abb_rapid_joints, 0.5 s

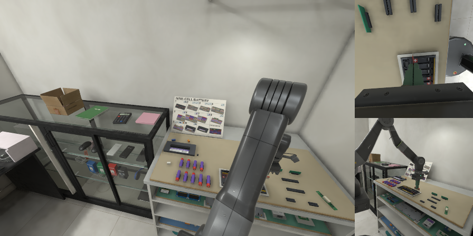R joints 15 43 85 0 52 65, 534 -199 929, -1 0 -100, -99 -17 1, 0. Torso joints 486. Base. Camera -84 34 1552, 80 33 -50, 38 -93 0
MoveAbsJ [15.4,43.1,85.0,-0.1,52.2,64.8], vmax, fine, tool0;
g_MoveTo 0.4;
Set_torso [485.6];
Set_base [0.0,0.0,0.0];

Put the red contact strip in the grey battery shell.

MoveAbsJ [12.6,44.0,86.5,0.3,49.8,67.4], vmax, fine, tool0;
Set_base [-0.1,0.1,0.0];
